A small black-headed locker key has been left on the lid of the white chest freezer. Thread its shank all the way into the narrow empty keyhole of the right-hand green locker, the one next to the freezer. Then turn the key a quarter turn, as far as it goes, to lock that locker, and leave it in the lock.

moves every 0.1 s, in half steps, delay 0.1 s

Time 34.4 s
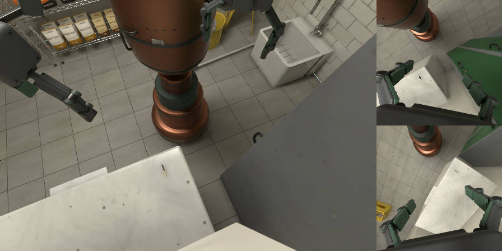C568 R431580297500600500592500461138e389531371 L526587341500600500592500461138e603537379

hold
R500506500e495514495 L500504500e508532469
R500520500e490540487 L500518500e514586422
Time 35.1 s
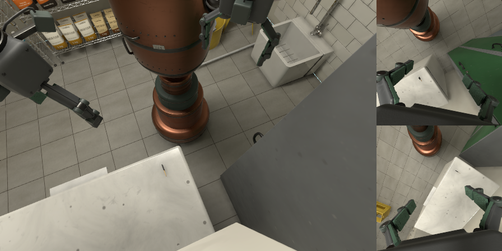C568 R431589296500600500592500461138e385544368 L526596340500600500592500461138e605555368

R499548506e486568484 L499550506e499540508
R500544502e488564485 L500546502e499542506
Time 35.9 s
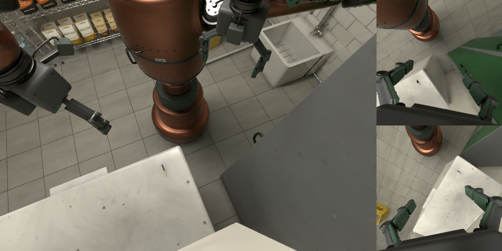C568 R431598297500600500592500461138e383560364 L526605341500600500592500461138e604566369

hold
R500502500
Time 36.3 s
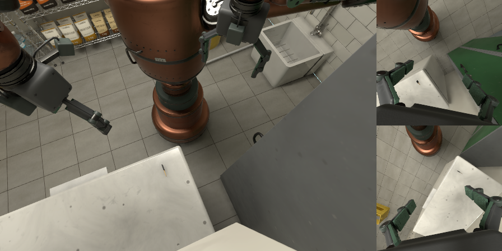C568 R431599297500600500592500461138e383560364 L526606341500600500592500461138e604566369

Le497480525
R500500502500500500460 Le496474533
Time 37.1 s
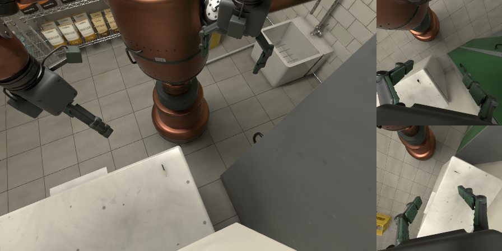C568 R435605298508600499583493445100e378564364 L526599341500600500592500461138e602560374

R535570506501560472460 L500426500e479456523
R537574506500564470460 L500424502e474448535
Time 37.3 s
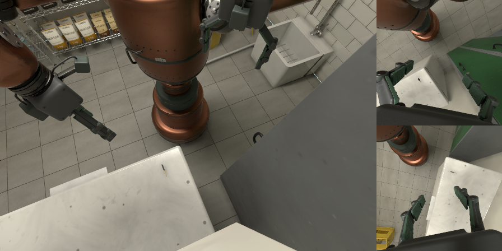C568 R438611298515599497571487431082e373568364 L526593341500600500592500461138e601556375

R535574506500564470460 L498422502e470448536
R535576504500564470466 L498424500e471456528
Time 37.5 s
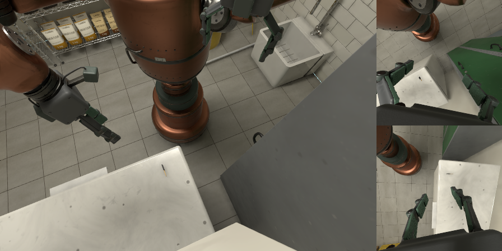C568 R441618298523597493555481419063e368573365 L526586341500600500592500461138e598552378

R534576502500564470500 L498424500e470460520
R534576502500564470500 L500424502e470460520
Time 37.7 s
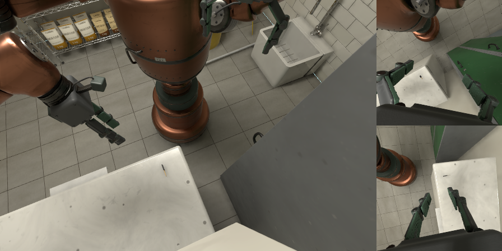C568 R444624298530595488536477410045e363577366 L526579341500600500592500461138e596548380

R534576502500564470500 L500428502
R534574502500564470500 L500434502
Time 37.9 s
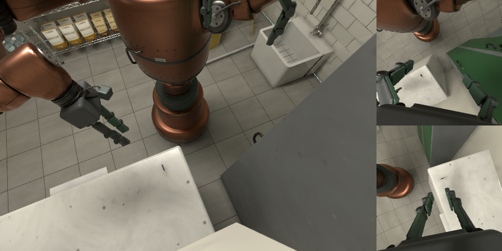C568 R447631298535592481516474405039e359581368 L526573341500600500592500461138e593545382

R534574500500564470500 L500444502
R534574498500564470500 L500454500
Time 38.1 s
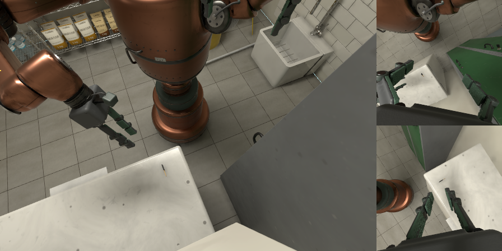C568 R450638298538589474495474404039e356584369 L526568341500600500592500461138e591542384

R534576496501564472500 L500464500
R534576496501564472500 L500474500e484482514
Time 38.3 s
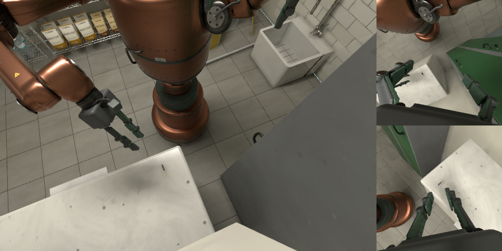C568 R453645298540585466474475407039e355587369 L526564341500600500592500461138e589540384

R532576496501564472500 L500482500
R532576494498564470500
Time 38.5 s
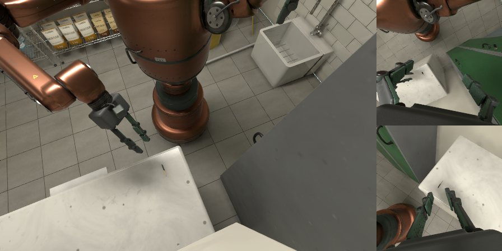C568 R456651297540582459455478413039e355588369 L526562341500600500592500461138e588539386

R531576490498564470500
R529576488500564470500
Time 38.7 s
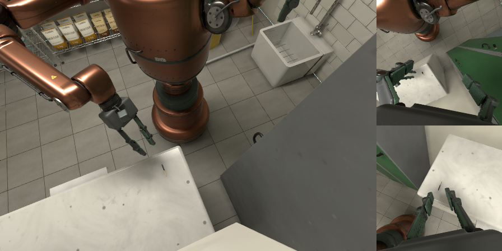C568 R459658296538578450437482424039e357590367 L526562341500600500592500461138e588538386

R527572487501562472500
R524566485501558474500
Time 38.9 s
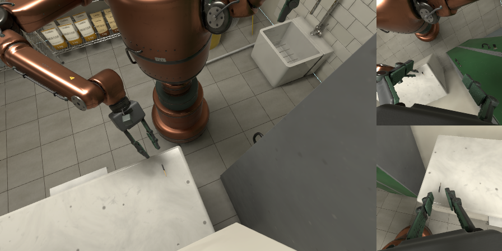C568 R461665295535575444423489437039e360594365 L526562341500600500592500461138e588538386

R520556481499552478500
R516548482500544480500
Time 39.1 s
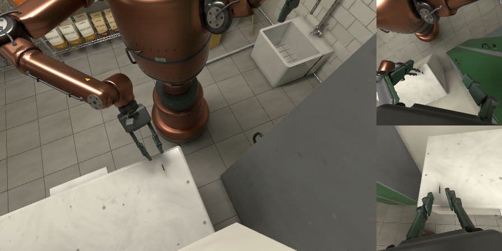C568 R463670294531573439413495450039e363600362 L526562341500600500592500461138e588538386

R510536485499532488500
R506526487
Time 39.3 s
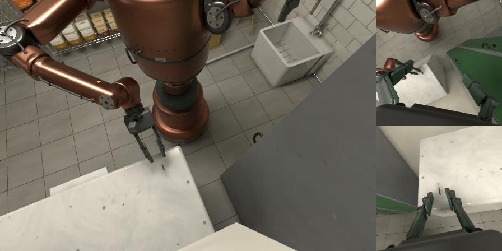C568 R464674292528571435408499460039e365605361 L526562341500600500592500461138e588538386

R503516492500506498500
R501512496
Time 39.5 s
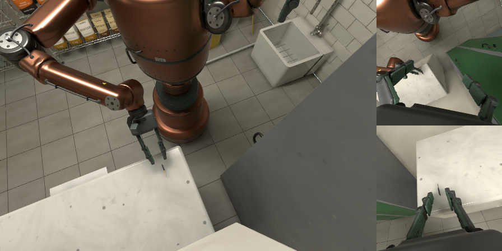C568 R465676291526571434407500463039e367607360 L526562341500600500592500461138e588538386

hold
R500500498
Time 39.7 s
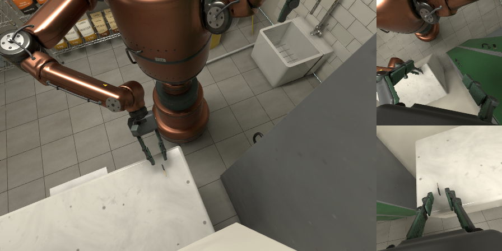C568 R465677291527571435407500463039e367608360 L526562341500600500592500461138e588538386

hold
hold
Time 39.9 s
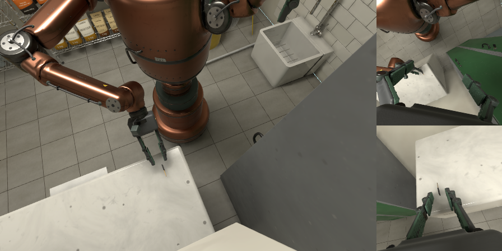C568 R465676291527571435407500463039e367607360 L526562341500600500592500461138e588538386

hold
R507516491
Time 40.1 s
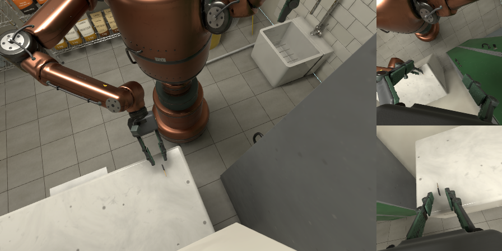C568 R465676291527571435407500463039e367607360 L526562341500600500592500461138e588538386

R514532480500500500482
R517542474
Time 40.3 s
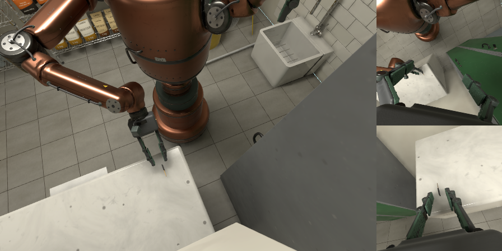C568 R466679289527571435407500463038e368609360 L526562341500600500592500461138e588538386

R515536474
R510528481
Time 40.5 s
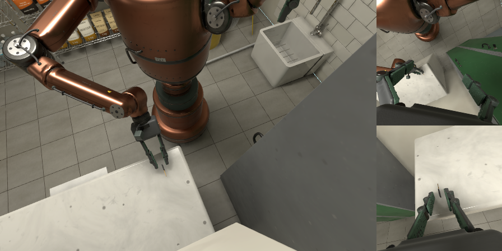C568 R467682287526571435407500463024e371612359 L526562341500600500592500461138e588538386

R506520485
hold
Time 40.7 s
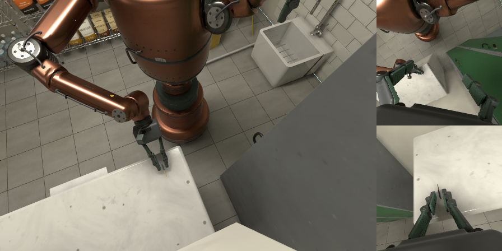C568 R468684285527571435407500463020e372613358 L526562341500600500592500461138e588538386

hold
hold
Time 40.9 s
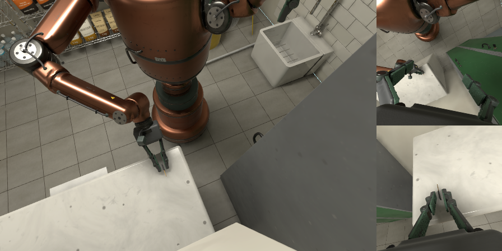C568 R468685285527571435407500463020e372614358 L526562341500600500592500461138e588538386

R500500502500500500480
hold
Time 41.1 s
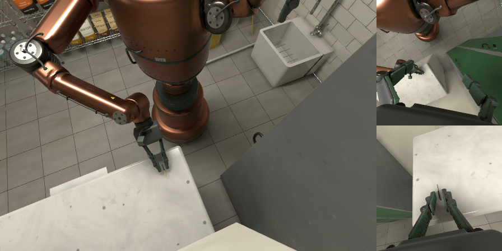C568 R468685285527571435407500463020e372614358 L526562341500600500592500461138e588538386

R500500500
hold
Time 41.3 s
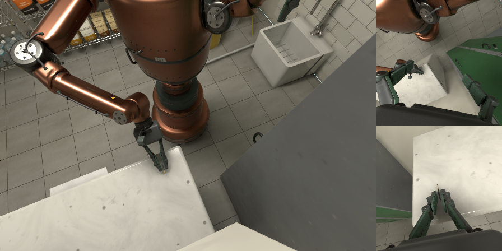C568 R468685285527571435407500463006e372614358 L526562341500600500592500461138e588538386

hold
hold
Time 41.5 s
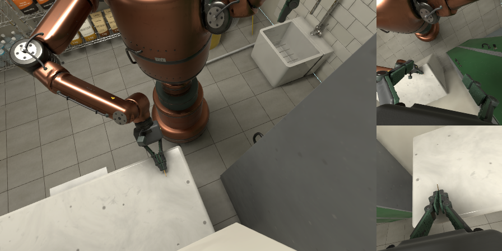C568 R468685285527571435407500463004e372614358 L526562341500600500592500461138e588538386

hold
hold
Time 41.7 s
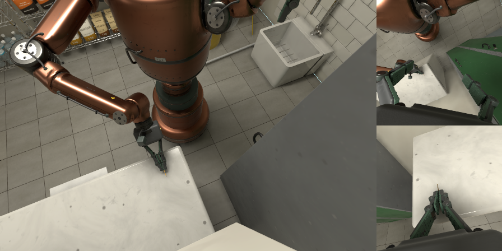C568 R468685285527571435407500463003e372614358 L526562341500600500592500461138e588538386

hold
hold
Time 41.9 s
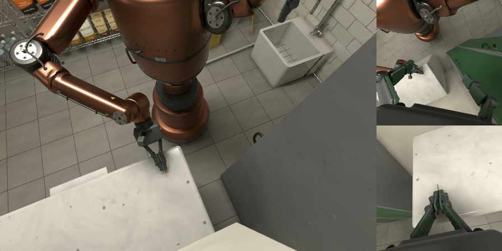C568 R468685285527571435407500463003e372614358 L526562341500600500592500461138e588538386

R502484502
R507468505e501474496
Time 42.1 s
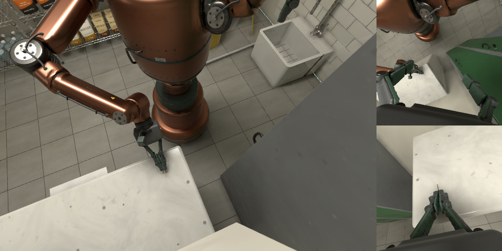C568 R468685285527571435407500463003e372614358 L526562341500600500592500461138e588538386

R519446510
R534434518
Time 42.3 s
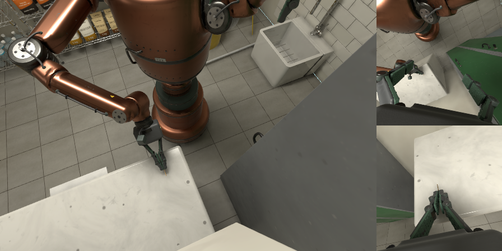C568 R469680285527571435407500463003e373610358 L526562341500600500592500461138e588538386

R558424527
R577420537
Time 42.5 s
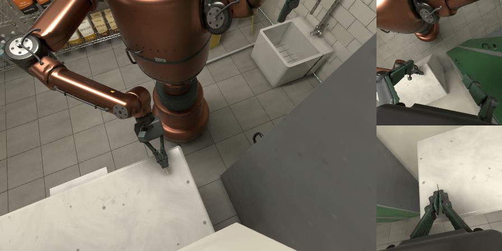C568 R473674287527571435407500463003e375607356 L526562341500600500592500461138e588538386

R594422543e568454476
R603428548e583456474 L500500502
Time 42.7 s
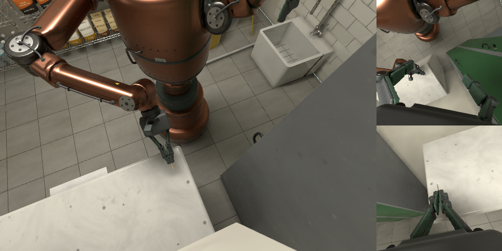C568 R481667291527571435407500463003e380603354 L526562341500600500592500461138e588538386

R609436549e592460477
R611444551e600468480
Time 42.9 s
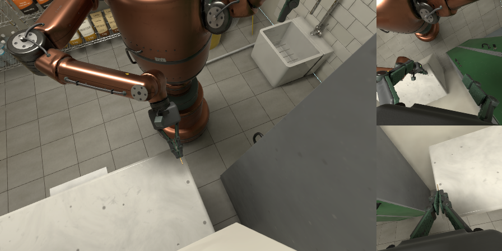C568 R491661295526571435407500463003e388600352 L526562341500600500592500461138e588538386

R613450551e605470483
R615456550
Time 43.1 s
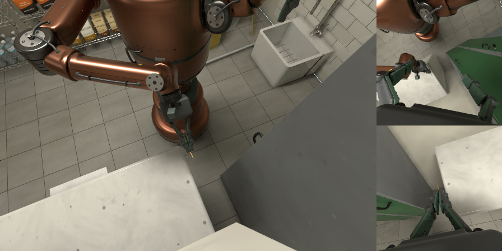C568 R500657299526571435407500463003e397597350 L526562341500600500592500461138e588538386

R617464552
R619464550
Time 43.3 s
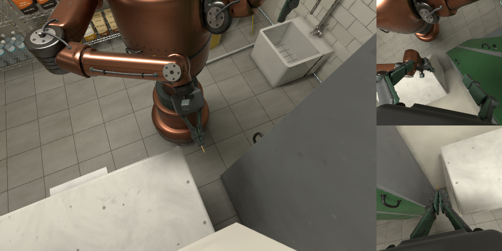C568 R511653303526571435407500463003e407595349 L526562341500600500592500461138e588538386

R621470552
R623474549
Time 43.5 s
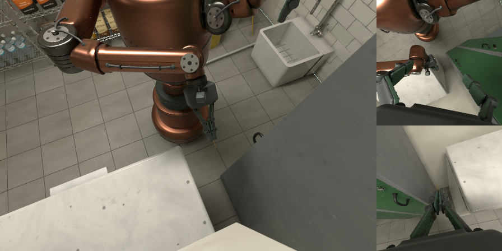C568 R521651308526571435407500463003e417593349 L526562341500600500592500461138e588538386

R623480547
R622484545
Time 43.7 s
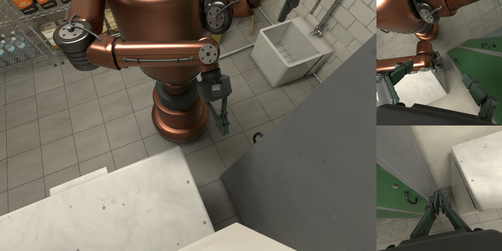C568 R532649312526571435407500463003e428592351 L526562341500600500592500461138e588538386

R616488544
R610492539
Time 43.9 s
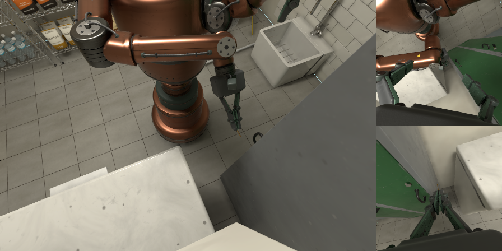C568 R543648316526571435407500463003e439592354 L526562341500600500592500461138e588538386

R595496533
R580498524
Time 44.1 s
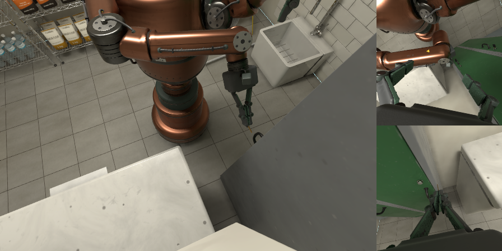C568 R552647319526571435407500463003e448592357 L526562341500600500592500461138e588538386

R559500517e556492527
R542500511e543488523
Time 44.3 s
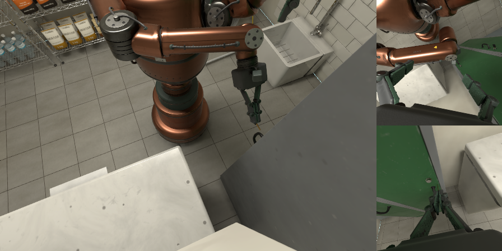C568 R558647320526571435407500463003e454592359 L526562341500600500592500461138e588538386

R527500507e528484517
R517500504e515486510
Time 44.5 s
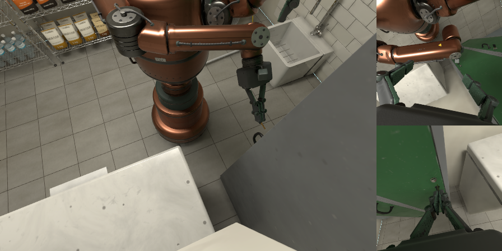C568 R561648321526571435407500463003e457590361 L526562341500600500592500461138e588538386

R510498501e509486507
R504498501e504494503
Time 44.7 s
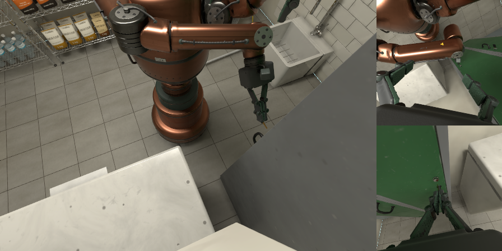C568 R562648321526571435407500463003e458589362 L526562341500600500592500461138e588538386

hold
hold
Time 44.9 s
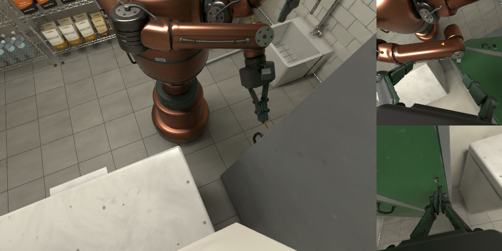C568 R562648321527571435407500463003e458589362 L526562341500600500592500461138e588538386

hold
hold
